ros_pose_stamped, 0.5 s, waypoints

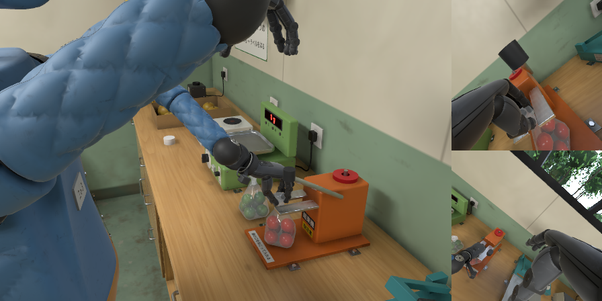R 461 35 603, 0 0 -100, 100 0 0, 96, tips 17 -13 122, 29 106 124, 6 107 125, -18 107 121. L 603 188 163, 25 0 -97, -97 0 -25, 11, tips 18 -31 123, 24 -58 125, 6 -59 124, -13 -53 121. Camera 198 -625 710, 27 87 -41, 95 -30 -2
right_pose: {position: {x: 0.4614, y: 0.0351, z: 0.6032}, orientation: {x: -0.707, y: -0.707, z: 0.001, w: 0.000}}
right_gripper: {position: 0.0960}
right_thumb: {thumb_x: 0.0168, thumb_y: -0.0127, thumb_z: 0.1219}
right_index: {index_x: 0.0291, index_y: 0.1059, index_z: 0.1235}
right_middle: {middle_x: 0.0056, middle_y: 0.1070, middle_z: 0.1246}
right_ring: {ring_x: -0.0180, ring_y: 0.1068, ring_z: 0.1211}
left_pose: {position: {x: 0.6033, y: 0.1879, z: 0.1629}, orientation: {x: -0.703, y: 0.700, z: -0.089, w: 0.092}}
left_gripper: {position: 0.0114}
left_thumb: {thumb_x: 0.0179, thumb_y: -0.0307, thumb_z: 0.1232}
left_index: {index_x: 0.0244, index_y: -0.0577, index_z: 0.1250}
left_middle: {middle_x: 0.0056, middle_y: -0.0595, middle_z: 0.1239}
left_ring: {ring_x: -0.0131, ring_y: -0.0533, ring_z: 0.1211}

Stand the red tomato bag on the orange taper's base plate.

right_pose: {position: {x: 0.4614, y: 0.0355, z: 0.6037}, orientation: {x: -0.708, y: -0.707, z: 0.001, w: 0.000}}
left_pose: {position: {x: 0.6034, y: 0.1881, z: 0.1643}, orientation: {x: -0.700, y: 0.702, z: -0.094, w: 0.093}}
left_gripper: {position: 0.0171}
left_thumb: {thumb_x: 0.0177, thumb_y: -0.0277, thumb_z: 0.1235}
left_index: {index_x: 0.0245, index_y: -0.0614, index_z: 0.1253}
left_middle: {middle_x: 0.0056, middle_y: -0.0630, middle_z: 0.1244}
left_ring: {ring_x: -0.0131, ring_y: -0.0564, ring_z: 0.1211}
